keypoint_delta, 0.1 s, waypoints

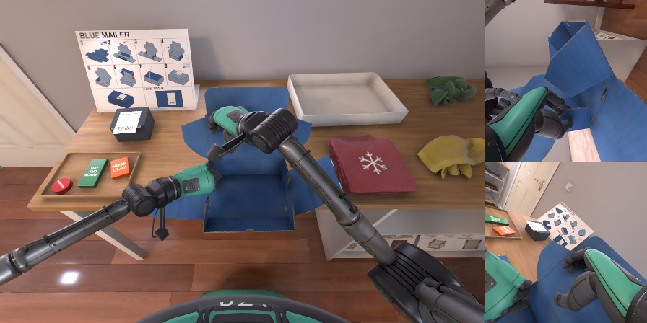R -54 398 385, -20 94 27, -53 -33 78, 51, tips 15 14 124, 23 80 126, 6 79 125, -10 41 66, -22 39 60. L -96 526 356, 13 61 78, -99 17 3, 0, tips 15 -39 123, 23 -51 125, 5 -52 124, -10 -43 56, -22 -42 51. Base. Head 0 49. Camera 585, 0 79 62, 100 0 0

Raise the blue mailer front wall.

R500503526507502493500502500t500499500i500500500m500501500r500499500l500500499 L499506501499502498499503498t513477490i495518491m500509496r500501501l501501501 B500500500 E500499
